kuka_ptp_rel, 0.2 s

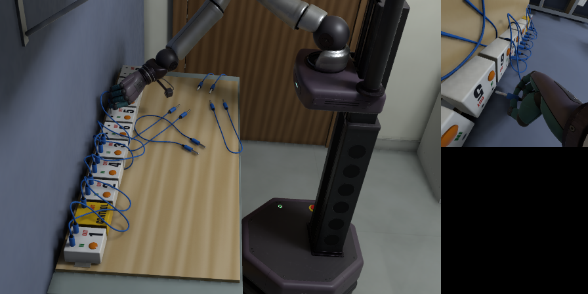R joints 26 75 45 80 -68 -18 -68, 763 134 114, 90 0 -44, 0 100 0, 2, tips 18 34 106, 18 57 108, 6 45 63, -10 42 56, -22 42 51. Torso joints 790. Base. Camera 455 1613 1111, -4 -79 -61, -100 -1 7

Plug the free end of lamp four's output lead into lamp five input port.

PTP_REL {A1 0.15, A2 0.84, A3 0.33, A4 -0.22, A5 -0.52, A6 -0.59, A7 0.47}
GRIP(0.0)
